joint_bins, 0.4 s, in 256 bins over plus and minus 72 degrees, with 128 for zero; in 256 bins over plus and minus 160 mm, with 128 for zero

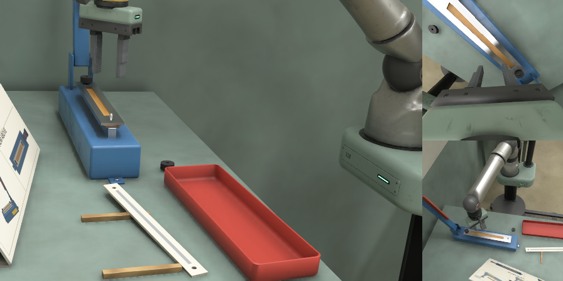R joints -7 43 -27 68 19 74 113, 663 -86 138, -1 0 -100, 75 -67 -1, 42. Torso joints 444. Camera 916 1164 422, -34 -89 -31, -94 33 9

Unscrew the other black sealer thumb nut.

135 141 115 108 142 139 192 98 128
